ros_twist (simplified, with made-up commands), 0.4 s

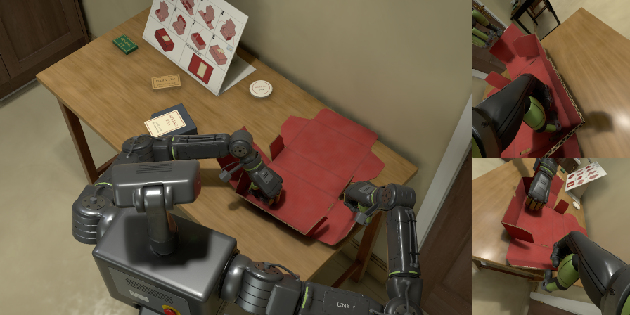R 432 -339 96, 0 1 -100, 52 85 1, 6, tips 15 16 107, 19 31 83, 6 43 74, -10 40 66, -22 39 60. L 422 -78 -3, 2 4 -100, 21 98 4, 4, tips 16 -19 106, 19 -31 83, 6 -44 74, -10 -40 66, -21 -39 60. Base. Camera -481 -414 1497, 54 26 -80, 41 -91 -1

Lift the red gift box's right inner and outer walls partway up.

right_twist: {linear: {x: 0.032, y: 0.162, z: 0.073}, angular: {x: 0.00, y: 0.00, z: 0.00}}
right_gripper: {position: 0.005}
right_thumb: {thumb_x: 0.000, thumb_y: 0.000, thumb_z: 0.000}
right_index: {index_x: 0.000, index_y: 0.000, index_z: 0.000}
right_middle: {middle_x: 0.000, middle_y: 0.000, middle_z: 0.000}
right_ring: {ring_x: 0.000, ring_y: 0.000, ring_z: 0.000}
right_little: {little_x: 0.000, little_y: 0.000, little_z: 0.000}
left_twist: {linear: {x: 0.001, y: 0.001, z: 0.000}, angular: {x: 0.00, y: 0.00, z: 0.00}}
left_gripper: {position: 0.005}
left_thumb: {thumb_x: 0.000, thumb_y: 0.000, thumb_z: 0.000}
left_index: {index_x: 0.000, index_y: 0.000, index_z: 0.000}
left_middle: {middle_x: 0.000, middle_y: 0.000, middle_z: 0.000}
left_ring: {ring_x: 0.000, ring_y: 0.000, ring_z: 0.000}
left_little: {little_x: 0.000, little_y: 0.000, little_z: 0.000}
cmd_vel: {linear: {x: 0.000, y: 0.000}, angular: {z: 0.000}}
